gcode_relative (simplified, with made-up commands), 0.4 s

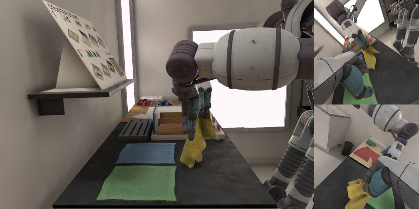R 488 251 219, 0 1 -100, 0 100 1, 1, tips 22 48 151, 29 70 154, 6 69 153. L 550 437 205, 1 0 -100, 1 100 0, 51, tips 21 -22 153, 30 -93 155, 6 -94 154. Base. Camera 597 1208 434, 7 -98 -18, -100 -7 -4

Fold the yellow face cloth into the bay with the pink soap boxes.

T1 G91 G1 X-17.5 Y-0.1 Z-16.9 A0.0 B0.0 C0.0 S0.0
T2 G91 G1 X0.0 Y0.0 Z0.0 A0.0 B0.0 C0.0 S51.0
